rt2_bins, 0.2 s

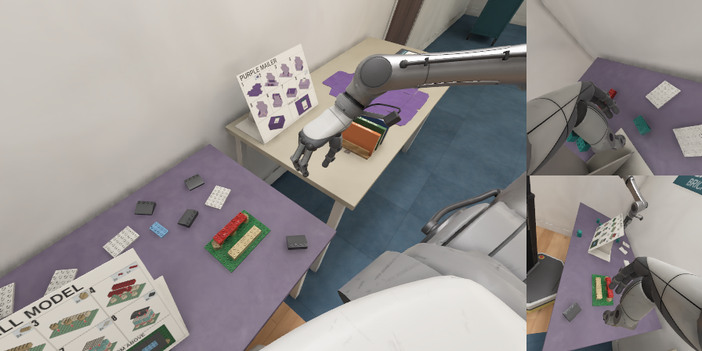R 408 -381 327, -2 0 -100, 24 97 -1, 42, tips 14 21 134, 26 80 136, 7 80 136, -11 43 71. L 533 438 172, -2 -15 -99, -14 -98 15, 42, tips 14 -22 134, 26 -80 135, 7 -80 135, -11 -44 71. Base. Camera 120 -43 778, 55 -36 -75, -54 -84 0

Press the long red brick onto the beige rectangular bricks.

0 128 128 128 128 128 128 151 128 128 128 128 128 128 128 128 128 128 128 128 121 163 119 128 128 148 152 128 128 128 128 128 128 128 128 128 128 128 128 128 128 128
